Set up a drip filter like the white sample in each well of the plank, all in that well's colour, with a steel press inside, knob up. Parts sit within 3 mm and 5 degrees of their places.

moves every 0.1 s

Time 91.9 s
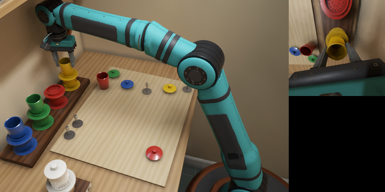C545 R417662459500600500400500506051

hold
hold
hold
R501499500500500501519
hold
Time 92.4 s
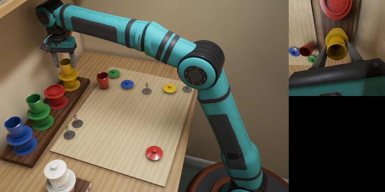C545 R417663459500600500400500506068

hold
hold
R501494500
R501485500
R503474500
R507465500
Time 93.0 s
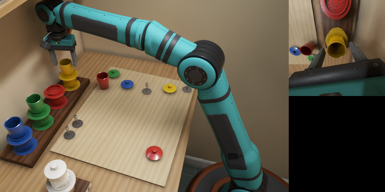C545 R417659459500600500400500506070

R519466501
R537475502
R554490503
R564503503
R565516503
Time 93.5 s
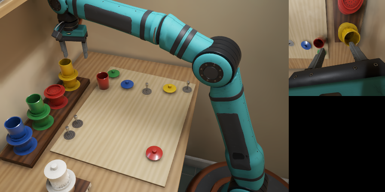C545 R432651460499600500400499506070

R561529503
R551539503
R537546502
R523543501
R512536500
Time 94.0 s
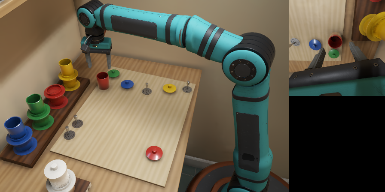C545 R452667462499600499400500506070

R505522499
R502511499
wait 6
R500499499
hold
hold
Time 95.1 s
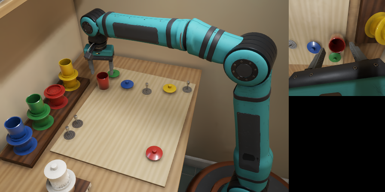C545 R453674462500600500400500506070

R500505499
R500512499
R500519499
R500521499
R501517500
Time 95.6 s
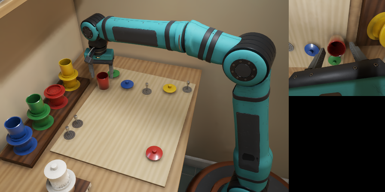C545 R452678461500600500400500506070

R501511500
R501505500
hold
hold
R501499499500500500475
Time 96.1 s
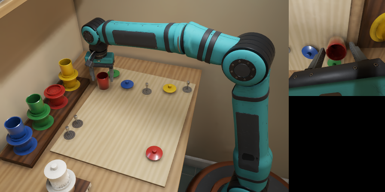C545 R452682461500600500400500506070

hold
hold
R501498500
R501497500
R501488500500500500494
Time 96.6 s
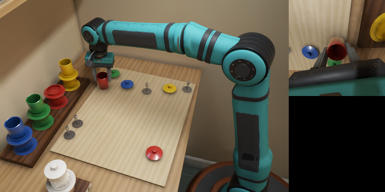C545 R452682461500600500400500506050

R499478498
R492461494
R483451487
R469449479
R458456472
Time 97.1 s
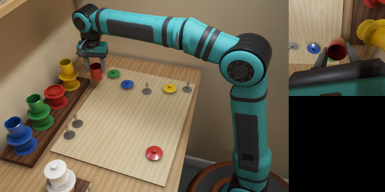C545 R446666457500600500400500506050

R449466466
R445474463500500500500
R443479461
R443483460
R445489462
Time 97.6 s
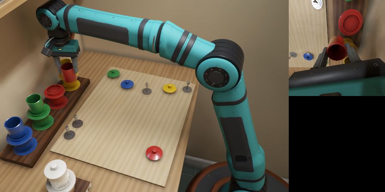C545 R425656442500600500400500506050

R450495466
R463502475
R477507484
R490507492
hold
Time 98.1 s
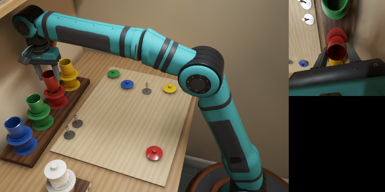C545 R409657432500600500400500506050

hold
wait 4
R502498501
R502498502
hold
hold
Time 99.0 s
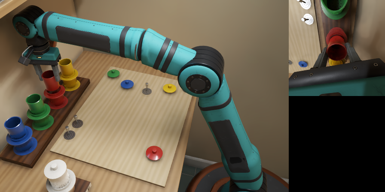C545 R409658432500600500400500506050

hold
R502503500
R502507499
R502511499
R502512500
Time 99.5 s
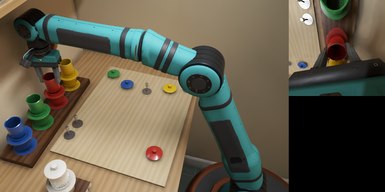C545 R409661432500600500400500506050

R502509500
R502506500
hold
hold
hold
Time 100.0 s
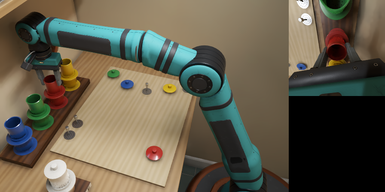C545 R410663432500600500400500506050

R501500501500500500520
hold
hold
hold
R502493500
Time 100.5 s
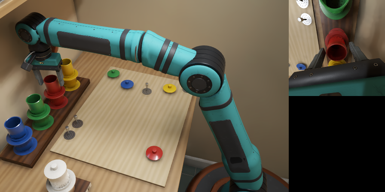C545 R409663432500600500400500506070

R501484500
R502473498
R504464494
R510464483
R518471467
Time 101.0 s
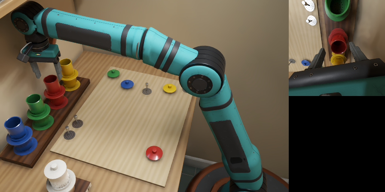C545 R410653430500600500400500506070

R525483451
R530493441
R532504440500500500462
R531514441
R528526446
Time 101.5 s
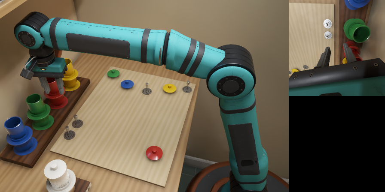C545 R423652405500600500400500506032

R524539454
R518549466
R513553477
R508547487
R505536494
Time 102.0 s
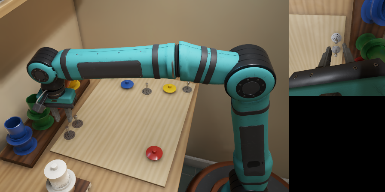C545 R429673393500600500400500506032

R503522498
hold
R501503500
hold
hold
R501502500
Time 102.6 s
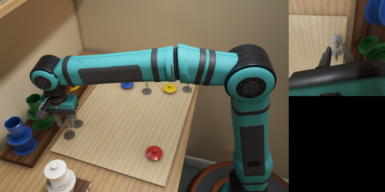C545 R430677393500600500400500506032

R501506500
R501511500
R501512501
R501511501
R502508501
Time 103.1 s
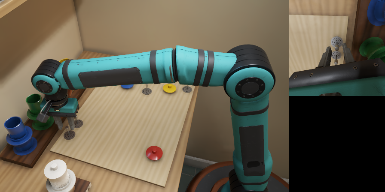C545 R429682393500600500400500506032

hold
hold
hold
R501499500500500500477
hold
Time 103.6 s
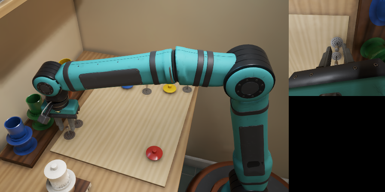C545 R430683393500600500400500506020

hold
hold
R501497500
R501491500
R501481500
R499466499
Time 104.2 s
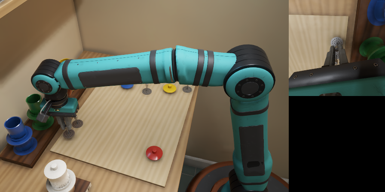C545 R429680393500600500400500506012

R497453499
R492444497
R488440495
R480441491
R472445488
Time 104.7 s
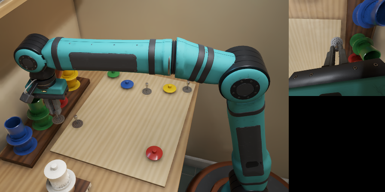C545 R424657390500600500400500506012

R463453485
R457460482
R451468480
R449475479
R451486480
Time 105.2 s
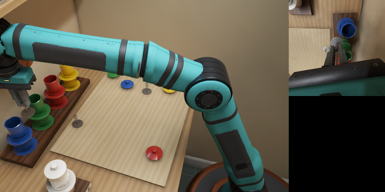C545 R405642382500600500400500506012

R458497482
R472507488
R484512493
R495509497
R499505499
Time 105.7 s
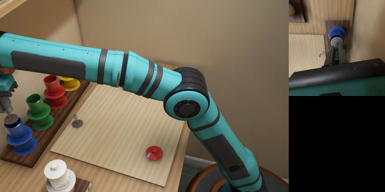C545 R395645378501600500400501506012

hold
hold
hold
R502507500
R502517501
R502528501
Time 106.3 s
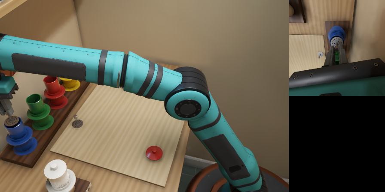C545 R395647378501600500400500506012

R501533501
R501534500
R502531500
R502521500
R502511500500500501505
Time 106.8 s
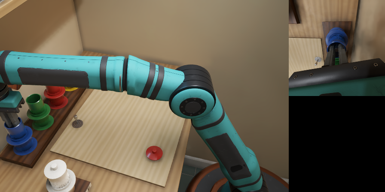C545 R395661378501600500400501506012

R501503500
hold
hold
R501497501
R502489501
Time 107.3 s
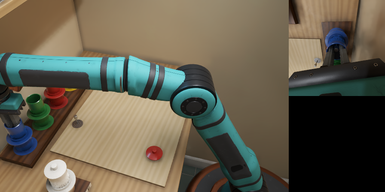C545 R395662378500600500400500506017

R502479501
R502466500
R504459502
R514467508
R526482517
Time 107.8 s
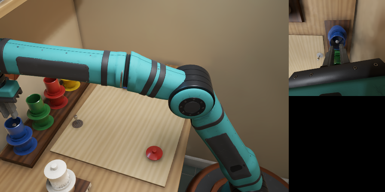C545 R397650379500600500400500506017

R540502526
R548517533500500500516
R552527536
R553532536
R553534536
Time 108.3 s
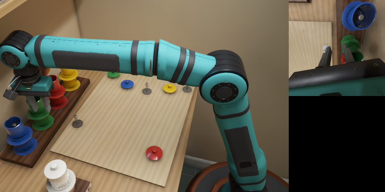C545 R414657392500600500400500506033

R552536534
R547537532
R540536527
R529531519
R518524512
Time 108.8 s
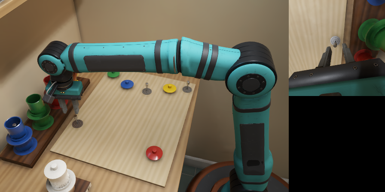C545 R432673405500600500400500506033

R509514505
hold
R502501501
hold
hold
R501502500
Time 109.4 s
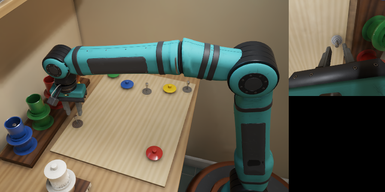C545 R434677406500600500400500506033

R501507500
R501511500
R501512501
R502510501
R502508501
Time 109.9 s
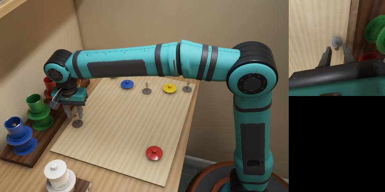C545 R434682406500600500400500506033

hold
R501501500
hold
R501498500500500500477
hold
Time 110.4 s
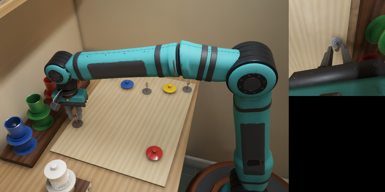C545 R434683406500600500400500506014

hold
hold
R501497500
R501490500500500500497
R501479500
R500461500
